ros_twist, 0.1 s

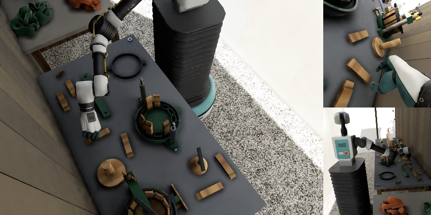R 445 -690 59, 8 -43 -90, 98 18 0, 22, tips 15 21 124, 15 72 125, 7 43 74, -10 40 66, -21 39 59. Base. Camera 974 -546 1104, -45 17 -87, 37 93 -1

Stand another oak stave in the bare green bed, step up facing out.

twist: {linear: {x: 0.002, y: 0.001, z: -0.017}, angular: {x: 0.00, y: 0.00, z: 0.00}}
gripper: {position: 0.022}
thumb: {thumb_x: 0.000, thumb_y: 0.000, thumb_z: 0.000}
index: {index_x: 0.000, index_y: 0.000, index_z: 0.000}
middle: {middle_x: 0.000, middle_y: 0.000, middle_z: 0.000}
ring: {ring_x: 0.000, ring_y: 0.000, ring_z: 0.000}
little: {little_x: 0.000, little_y: 0.000, little_z: 0.000}
cmd_vel: {linear: {x: 0.000, y: 0.000}, angular: {z: 0.00}}
